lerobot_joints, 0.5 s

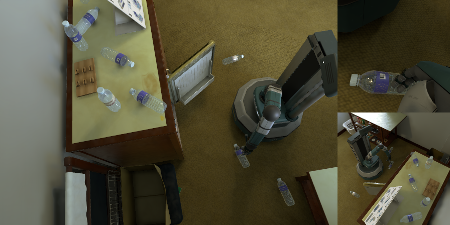R joints -59 45 119 10 -102, 307 337 147, 61 -13 -78, -72 31 -62, 74, tips 15 2 124, 21 91 126, 4 91 125. Torso joints 17. Base. Camera 716 630 2001, 7 -36 -93, -99 11 -12
{"j1.pos": -58.7, "j2.pos": 45.4, "j3.pos": 118.7, "j4.pos": 10.2, "j5.pos": -102.1, "grip.pos": 77, "thumb_x.pos": 15.3, "thumb_y.pos": 2.2, "thumb_z.pos": 124.2, "index_x.pos": 21.2, "index_y.pos": 91.2, "index_z.pos": 125.6, "middle_x.pos": 4.0, "middle_y.pos": 90.8, "middle_z.pos": 125.2, "t1.pos": 16.9, "forward.pos": 0.0, "left.pos": 0.0, "turn_left.pos": 0.0}

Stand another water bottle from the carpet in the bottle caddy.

{"j1.pos": -67.8, "j2.pos": 49.6, "j3.pos": 114.4, "j4.pos": 20.6, "j5.pos": -125.4, "grip.pos": 76, "thumb_x.pos": 15.0, "thumb_y.pos": 2.0, "thumb_z.pos": 124.1, "index_x.pos": 21.3, "index_y.pos": 91.0, "index_z.pos": 125.6, "middle_x.pos": 4.0, "middle_y.pos": 90.6, "middle_z.pos": 125.2, "t1.pos": 16.9, "forward.pos": -0.1, "left.pos": 0.0, "turn_left.pos": 0.0}
